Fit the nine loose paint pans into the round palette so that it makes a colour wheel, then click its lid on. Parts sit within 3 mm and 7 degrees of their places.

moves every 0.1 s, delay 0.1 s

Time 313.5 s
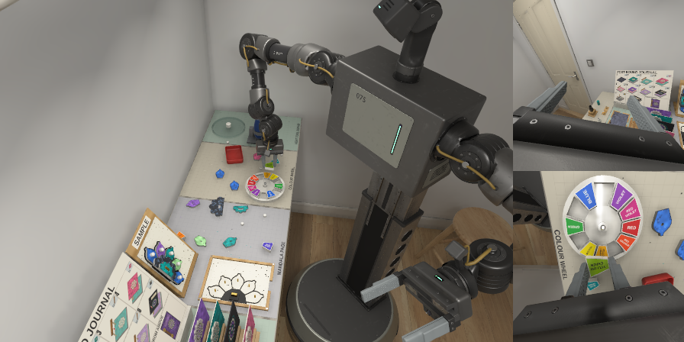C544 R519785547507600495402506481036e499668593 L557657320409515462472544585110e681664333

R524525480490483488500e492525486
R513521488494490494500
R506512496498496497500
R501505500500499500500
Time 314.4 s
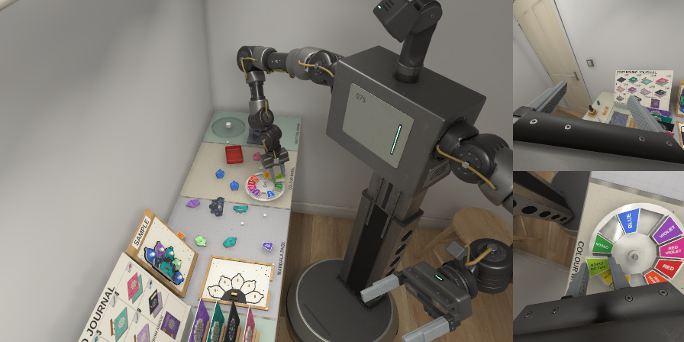C544 R526793542519597488408514464036e497677589 L557657320409515462472544585110e681664333

R500503501
R500505501
R501506501
R500506500
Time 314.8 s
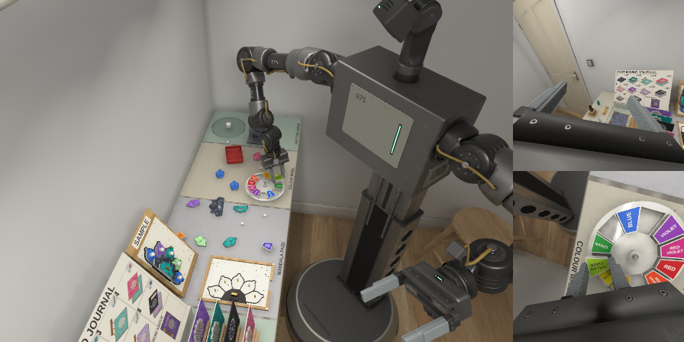C544 R526794542519597488408514464036e497677588 L557657320409515462472544585110e681664333

R500506500
R499505499
R498504499
R497502499499500501500
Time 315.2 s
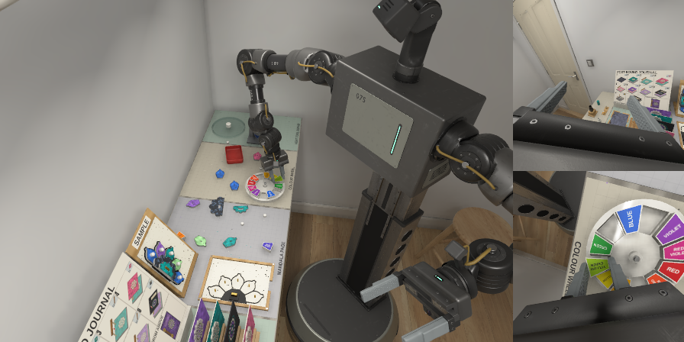C544 R526797542519597488408514464036e497679587 L557657320409515462472544585110e681664333

R496501499499500502500
R498502499498500504500
R499503499497500507500
R501504500497500508500
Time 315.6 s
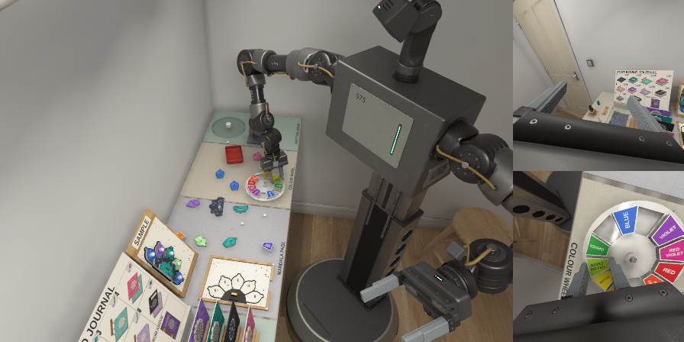C544 R525798542516598486407510463036e498680588 L557657320409515462472544585110e681664333

R501504501497500507500
R501503500498500505500
R500501500
hold
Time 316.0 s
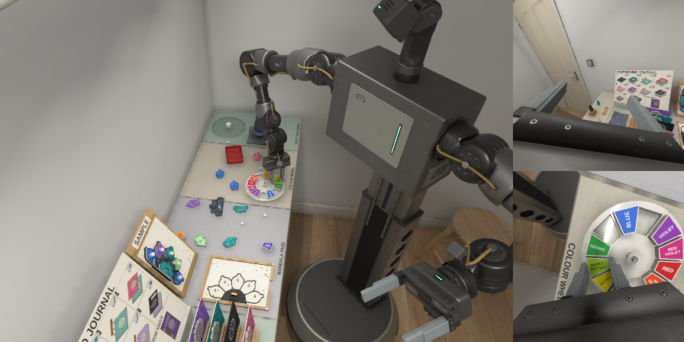C544 R525799542507598483407500463036e500680589 L557657320409515462472544585110e681664333

hold
R500500500500500500516
hold
hold
hold
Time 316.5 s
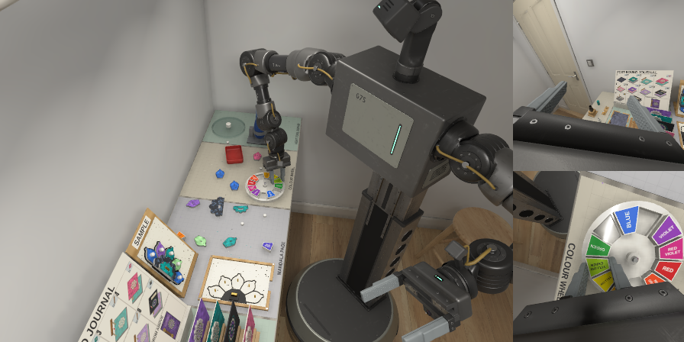C544 R525799542507598483407500463045e500681589 L557657320409515462472544585110e681664333

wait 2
R500499500
R500493500
R500485503501500500500
R499475513507501503500
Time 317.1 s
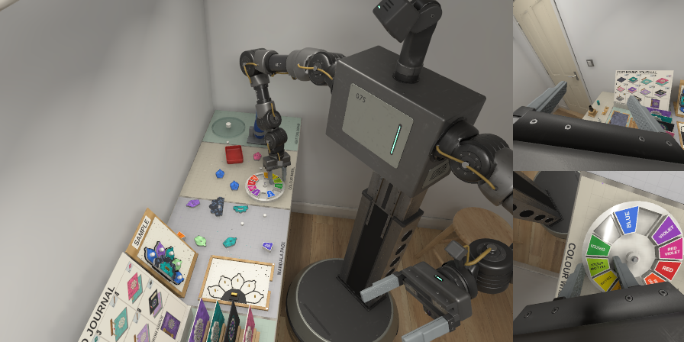C544 R525798542507598483407500463052e500680590 L557657320409515462472544585110e681664333

R499468525513503506500
R499476538518504508500
R498488550520505508500
R498497558520505506500
